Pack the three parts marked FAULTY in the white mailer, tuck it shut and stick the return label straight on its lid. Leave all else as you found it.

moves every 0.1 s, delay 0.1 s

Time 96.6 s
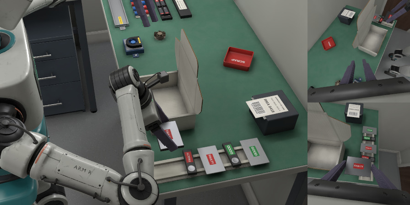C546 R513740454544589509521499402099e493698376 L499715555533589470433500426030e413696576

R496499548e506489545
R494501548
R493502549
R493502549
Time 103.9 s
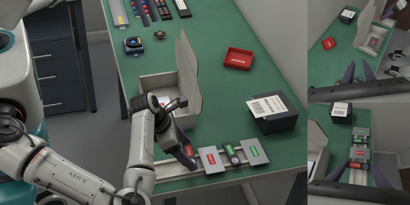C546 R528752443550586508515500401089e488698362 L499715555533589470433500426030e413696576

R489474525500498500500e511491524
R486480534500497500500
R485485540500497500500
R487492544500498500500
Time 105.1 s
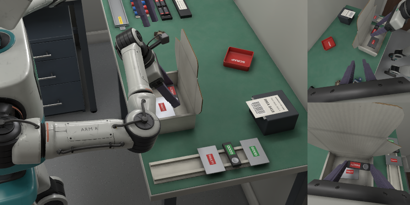C546 R516741496549587510520500402089e493693414 L499715555533589470433500426030e413696576

R497501520
R499500509
hold
hold
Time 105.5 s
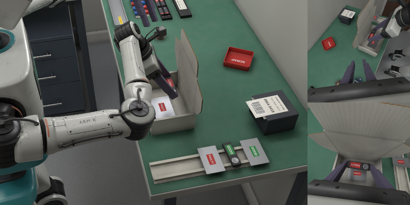C546 R515741504549586510520500402089e490692423 L499715555534589470433500426030e413696576

R504508500
R507517501
R510527502500499500500
R512533503
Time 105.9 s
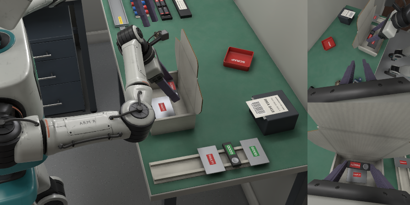C546 R517746504549586511520500402089e490694423 L499715555534589470433500426030e413696576

R512533502500499500500
R510529502
R505523501
R501516500500499500513
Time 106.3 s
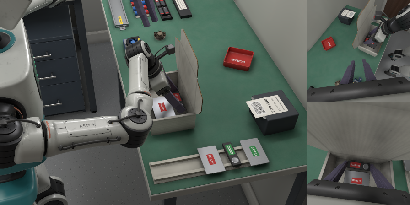C546 R522760505549587511521500402089e488700423 L499715555533589470433500426030e413696576

R500509500
hold
hold
hold
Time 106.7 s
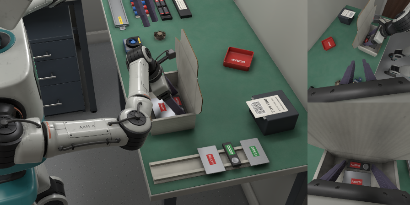C546 R522764505549587511522500402102e487702423 L499715555534589470433500426030e413696576

hold
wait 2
R497490499
R493478498
R489466497
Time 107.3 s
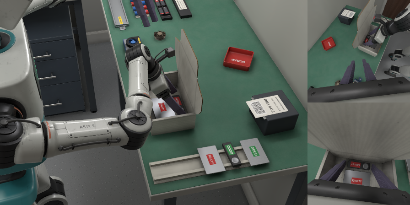C546 R521760505549586511522500403102e487701423 L499715555533589470433500426030e413696576

R487460495500501500526
R489461490
R493469482
R499481470500500499500
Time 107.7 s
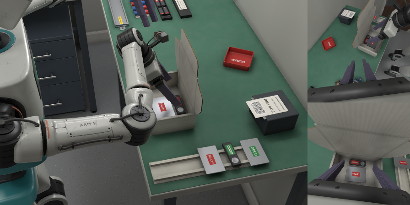C546 R516744502549586511522500402123e490694420 L499715555534589470433500426030e413696576

R504491459
R506497454500500499500
R507499452
R507499452499500499500
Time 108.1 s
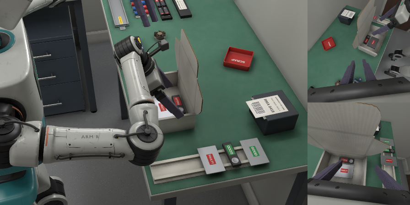C546 R518740483551585512522501402128e495693405 L499715555534589470433500426030e413696576

R508499452
R511500454500501499500
R515502457500501499500
R523506462
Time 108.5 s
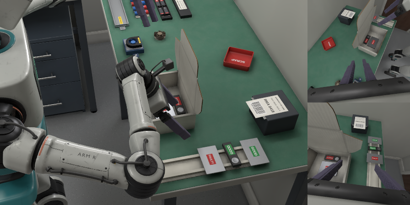C546 R522739463553584512522501402128e495694383 L499715555534589470433500426030e413696576

R531509467
R535510471
R534509475
R525507482
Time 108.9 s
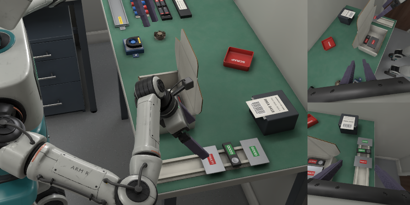C546 R536743448552584512522500402128e491694367 L499715555534589470433500426030e413696576

R515505489
R507502495
hold
hold
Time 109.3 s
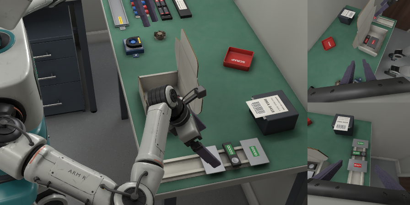C546 R542745444553584512522500402128e489694363 L499715555534589470433500426030e413696576

R500500500
R500502500
R502509501e500500500
R504519502
R507527503
R507532503
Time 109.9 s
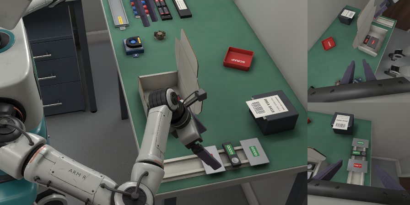C546 R543749444553584512522500402128e489695363 L499715555534589470433500426030e413696576

R506526502
R504519501
R502510501
R501503500
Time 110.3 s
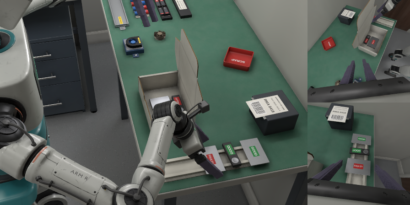C546 R545761445553584511522500402128e489700365 L499715555534589470433500426030e413696576

hold
R499500500500499500460
R499500500500499500460
R500500500500500500460
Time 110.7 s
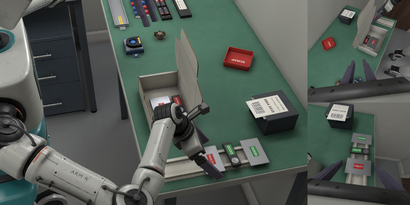C546 R545762445553584512522500402128e489700365 L499715555534589470433500426030e413696576

hold
R500499500500500500460
hold
hold
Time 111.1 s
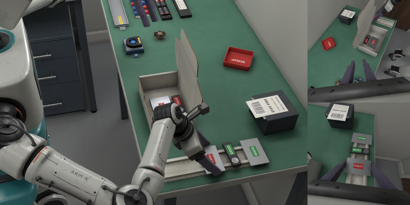C546 R545762445553584512522500402099e489700365 L499715555533589470433500426030e413696576

hold
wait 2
R497492499
R492482498
R486472498
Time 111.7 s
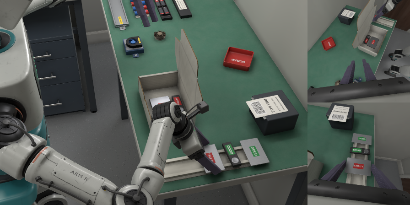C546 R544759445553584512522500403099e489700365 L499715555533589470433500426030e413696576

R481467500
R476469508
R472475517e508491513
R468481526e511492524
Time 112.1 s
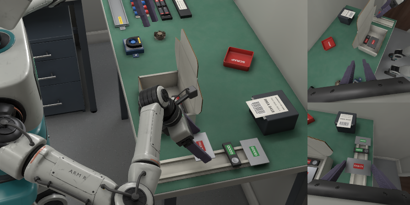C546 R535745447553584512522500403099e489695364 L499715555533589470433500426030e413696576

R466485533
R470490538
R476495542
R481500546
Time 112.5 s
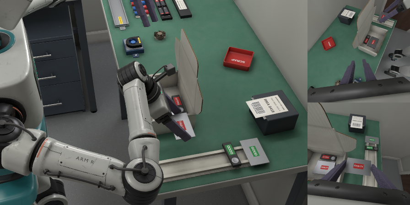C546 R521740462553584512522500402099e494693378 L499715555533589470433500426030e413696576

R483502549
R484503549
R484503549
R485502547
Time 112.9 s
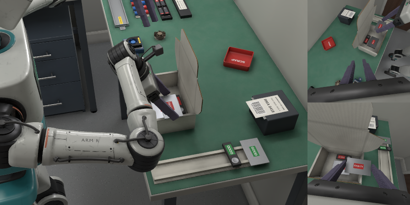C546 R514741484552584511522499402099e495694401 L499715555533589470433500426030e413696576

R486502544e492487541
R490502533e494484529
R494500520
R497500509501500500500
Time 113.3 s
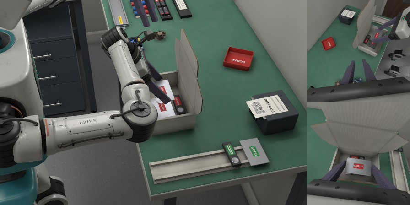C546 R508741501553584511522499402099e491690420 L499715555533589470433500426030e413696576

hold
hold
hold
R500508500
R501517500
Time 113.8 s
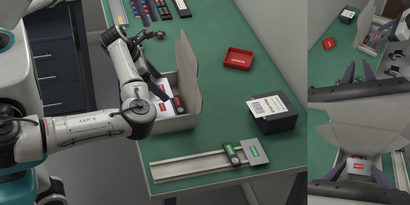C546 R508741502553584512522500402099e491690422 L499715555534589470433500426030e413696576

R502525500
R503530500
R502529500
R502524500
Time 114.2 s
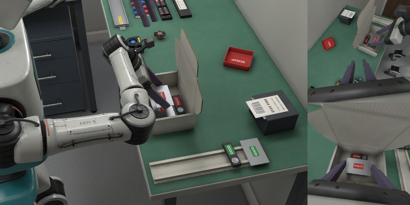C546 R509752502553584512522500402099e490695421 L499715555533589470433500426030e413696576

R500519500
R500514500500500500513
R500508500
hold
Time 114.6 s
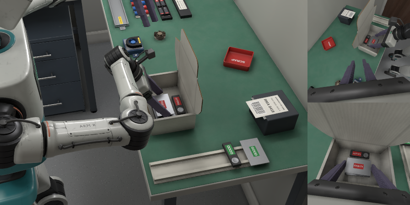C546 R509761502553584512522500402099e489700421 L499715555533589470433500426030e413696576

hold
hold
hold
R499488500
R498476500
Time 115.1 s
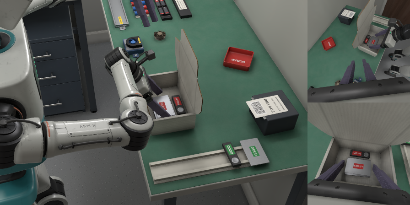C546 R509761502553584512522500402112e489700421 L499715555534589470433500426030e413696576

R498464499500499500500
R499458496500498501460
R503463490500492501460
R507473484499486502460
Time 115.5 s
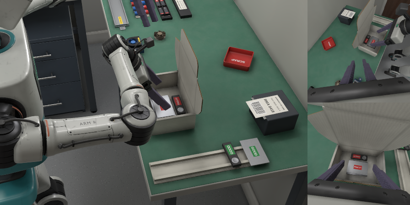C546 R508746502552584513523500403112e491693420 L499715555534589470433500426030e413696576

R510482477499481503500
R512488473499478504460
R512491471499476504460
R512491472500476503460
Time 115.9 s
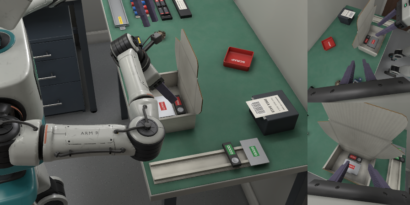C546 R513737492544586525549501413072e496688401 L499715555534589470433500426030e413696576

R512491471499476503461
R512491470499475504500 L500500500500501500500
R512491470499475504500 L502501498502504502500e506493499
R511491470499476503500 L505502496504508504500e513487497
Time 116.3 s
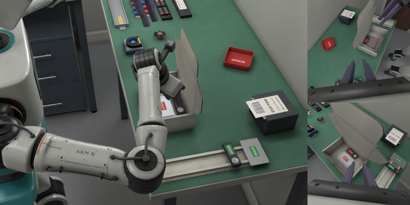C546 R518733479527588539578503438030e496686379 L499715555533589469433500426030e413696576

R511491470499476503500 L508503494506513507500e521478494
R512491469499475504500 L509505494507516509500e527473490
R512490470499475503500 L510504494508517509500e530471486
R512491472499476502500 L513504494507517508500e529474482
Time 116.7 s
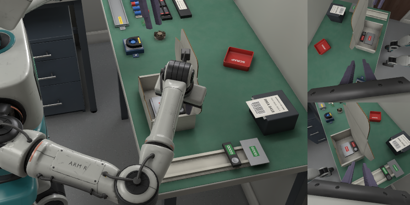C546 R523729465506590544595508470030e493685367 L502717553519594472420498440030e422687573

R515494482499478500500 L517504495505516504500e529481480
R519497494500480497500 L522503496504516500500
R521500506501482495500 L524503497503515498500
R522502512501485494500 L524502498501513497500
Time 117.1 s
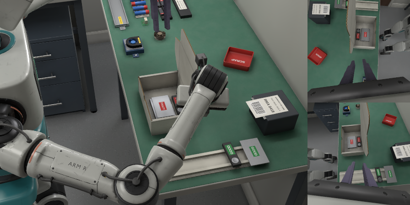C546 R530726457491590543600508504030e493684369 L509718550505597477408496462030e435678564

R517503511500489494500 L519502498501510497500
R511502507500493496500 L511501499501507498500
R505500503 L505500500
R502500501
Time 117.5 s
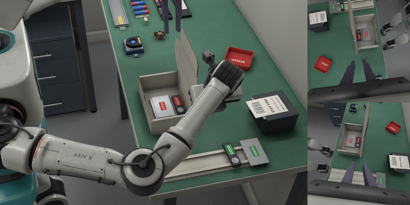C546 R537727461489590542598501522030e496683378 L517719549504597478403499478030e442674555

L500500500
hold
R500500501 L500501499
R499503504 L502503496
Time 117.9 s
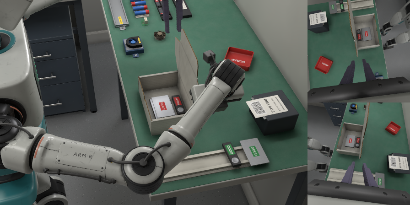C546 R538727462490590542598501522030e496683378 L518719549505597478402500478030e443674555

R498506508 L503506491
R498510513 L504510486
R497512516 L505513483
R496514518 L506513481
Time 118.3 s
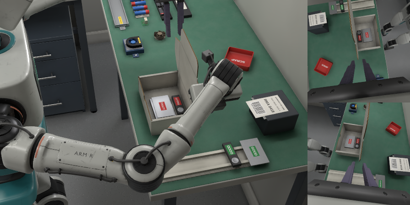C546 R537729465490590543598500522030e496684380 L519722545505597478402500478030e443676555

R497513517 L506512481
R498507510 L503508488
R499502503
R500500500
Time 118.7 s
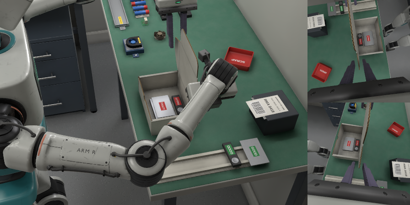C546 R536734472490590542598501522030e497686385 L521727538505597478402500478030e445679553

R501500499501501499470 L500499501500501499470
hold
R500500500500500500500 L500500500500500500500
hold
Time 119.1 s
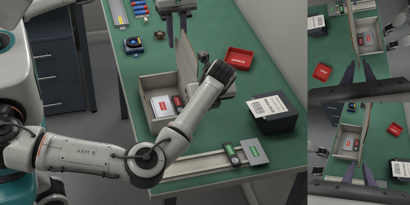C546 R536734471491590543598499521022e496687384 L521727538505597478402500479030e444679553

hold
hold
hold
hold
R498500500500504500500 L499500500500496500500
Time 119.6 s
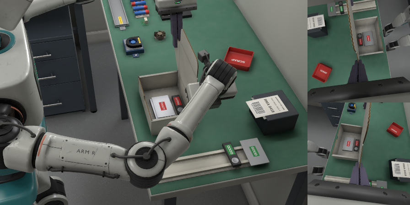C546 R536734472491590543598500521002e496687384 L521727538505597478402500479002e444679553

R496500500500508500500 L498500499500491500500
R494500500500512500500 L497500498500487500500
R493500501500516500500 L496500497500484500500
R493500501500518500500 L495500497500482500500
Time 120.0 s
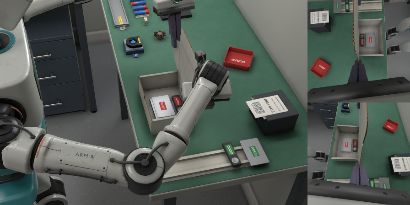C546 R534734471498590544600500506002e496687380 L520727538509597479407500464002e442681556

R493500501500518501500 L495500497500482501500
R493500502500518501500 L495500496500482501500
R493500502500518500500 L496500496500482501500
R493500503500518500500 L496500496500482500500
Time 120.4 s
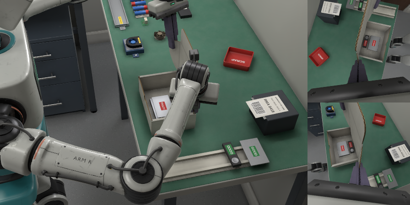C546 R531734472510590543598500478002e495687375 L518727537514597482420500439002e438683561

R494500503499517501500 L496500496500482500500
R494500503500517501500 L496500495500482501500
R493500503500518501500 L497500495500482501500
R494500504499518500500 L497500495500482500500
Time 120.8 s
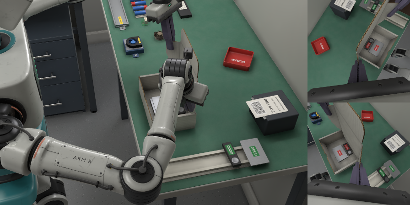C546 R528734473521590539588500452002e495687375 L516726535518597487440500420002e435685563

R494500505499518500500 L497501495500482500500
R495500505500518501500 L498500495500482500500
R495500505500518501500 L498500495500482501500
R495500505499518501500 L498500495500482500500
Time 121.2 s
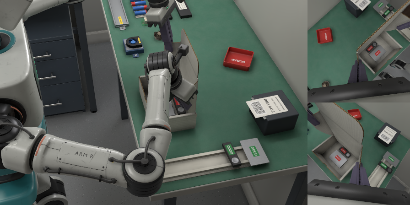C546 R526734475531590532571500430002e496686379 L515727533521597492465500406002e434686564

R495500505500517500500 L498500495500482500500
R496500505500517500500 L499500495500482500500
R497500506500518500500 L499500495500482500500
R497501506500518500500 L500501495500482499500
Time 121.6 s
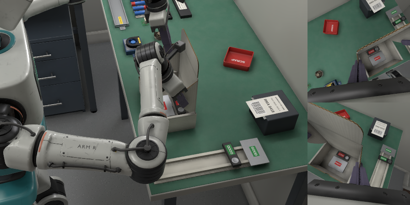C546 R524734477539590522549500413002e497685387 L514727530523597498492500400002e435686563

R497501506500518499500 L500501495500482499500
R497501505500517499500 L499501495500483498500
R496502504501515497500 L498502496500485497500e501506498
R495504501502510493500 L495504497501490492500e491512506
